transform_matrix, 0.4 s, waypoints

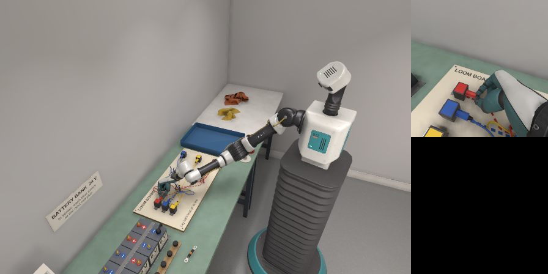R 512 -661 45, 46 10 -88, 21 -98 0, 0, tips 14 41 123, 16 57 126, 6 45 63, -10 43 56, -22 42 51. Base. Camera 1191 151 1200, -65 -48 -58, -59 81 -1
matrix: 0.863 0.210 0.459 0.512 0.187 -0.978 0.095 -0.661 0.469 0.004 -0.883 0.045; gripper: 0.000; thumb: 0.014 0.041 0.123; index: 0.016 0.057 0.126; middle: 0.006 0.045 0.063; ring: -0.010 0.043 0.056; little: -0.022 0.042 0.051
base: 0.000 0.000 0.000

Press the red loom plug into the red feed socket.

matrix: 0.853 0.223 0.471 0.519 0.197 -0.975 0.106 -0.656 0.483 0.003 -0.876 0.046; thumb: 0.018 0.064 0.112; index: 0.021 0.029 0.112; little: -0.021 0.041 0.051
